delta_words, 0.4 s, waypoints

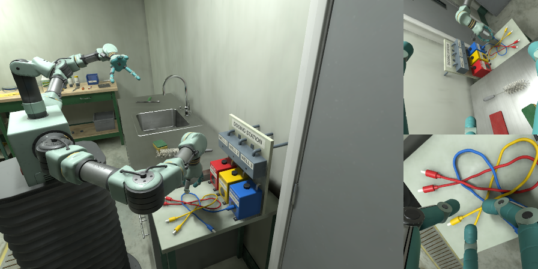R -66 593 767, -13 97 23, 73 25 -63, 33, tips 0 -24 147, 21 12 147, -21 12 147. L -402 188 1199, 57 38 -73, -81 43 -40, 142, tips 0 82 147, 71 -41 147, -71 -41 147. Base. Camera 1580, -1 42 91, 100 2 0

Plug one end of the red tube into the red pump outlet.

R left 39 down 7 away 29 tipnear 2 ccw 33 open 1i500500500m500500500 L right 0 B500500500
